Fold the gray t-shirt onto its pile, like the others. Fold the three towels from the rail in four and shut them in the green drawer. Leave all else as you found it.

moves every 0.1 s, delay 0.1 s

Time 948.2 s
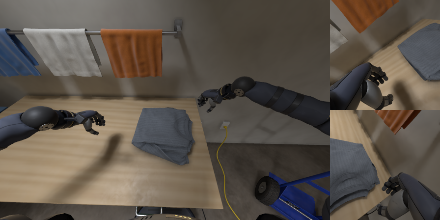C546 R553606355501600504446497584036t515521624i521572625m504572625r488573621l473575609e623558276 L418611325511599499489500401036t515479624i521427625m504428625r488427621l472425609e358554240 E500546

R529500494498504501500 L498499496501505501500
R526500494498504500500 L499499496501505501500
R515500496e505494491
R505500499e502497496
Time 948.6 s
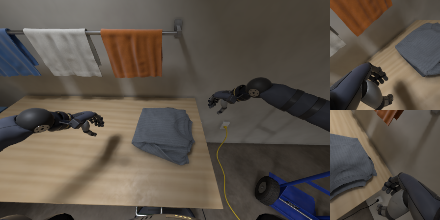C546 R566606352500600501452499588036t515521624i521572625m504572625r488573621l473575609e628557268 L417611324509600500481502402036t515479624i521427625m504428625r488427621l472425609e358555237 E500546

Re500500500
hold
Rt500503500i500496500m500495500r500496500l500497500 L501501500t500499500r500501500l501501500
R503500497t500504500i500495500r500495500l500496500 L510500499500501500500t500495500i500502500m500501500
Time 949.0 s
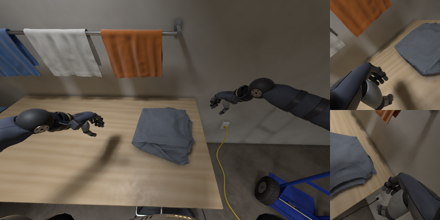C546 R567606352500600500452500588036t515521624i521572625m504572625r488573621l473575609e628557267 L417611324508600500481502402036t515479624i521427625m504428625r488427621l472425609e358555237 E500546

R505500496 L520500498500502500500t500499500i499500500m500499500
R507500495t500503500l500497500 L526500497500502501500t500495499i500503500m500501500
R508500494t500505499i500497499m500498499 L528500497501502501500t500502500i500501500
R507501493t500501500i500499500m500500499 L530500497501503501500
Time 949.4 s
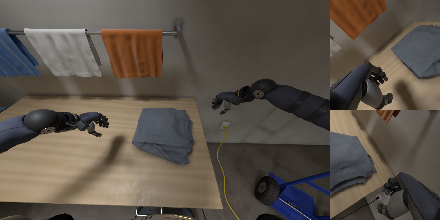C546 R569606350500600500452500588028t515525624i521567625m504567625r488568621l473571609e629556265 L424611323508600500479501402033t515476624i521428625m504428625r488428621l473426609e358553242 E500546

R507501492t500504499i500497499m500499499 L531501497501503501500i500499500
R507501491t501510498i500495499m500497500 L532501498500503500500e508489532
R507502490t500501500i500500501m500500501 L534501498500503500500
R508503489t500505499i500498500m500499500 L535501498501503501500
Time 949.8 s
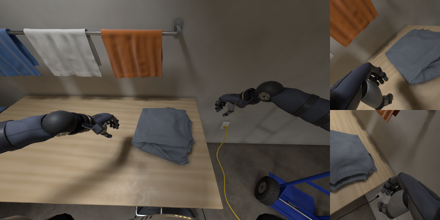C546 R572606347500600500452500588020t516530623i521564624m504566624r488568621l473570609e631556261 L437611322507600500474502403034t515478624i521429625m504429625r488428621l473426609e361550254 E500546

R507503487t499493502i500504501m500502501 L536503497501503501500
R506504486i500503500m500502500 L537503497501503500500
R506504486 L538503498501504500500e523494542
R506504485 L538503498501504501500e527493543
